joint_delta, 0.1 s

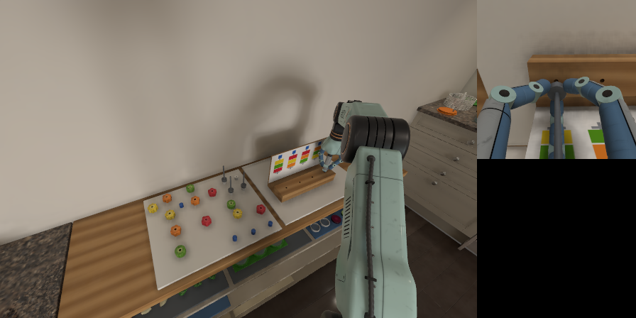R joints 46 51 57 4 69 -107, 451 -468 84, -1 2 -100, 51 86 1, 19, tips 0 -17 146, 16 9 146, -15 9 146. Torso joints 308. Base. Head -27 39. Camera 46 171 662, 69 -35 -63, -45 -89 0

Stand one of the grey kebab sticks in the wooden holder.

R500503505500492500485t500508496i489494494m510494495 B500500500
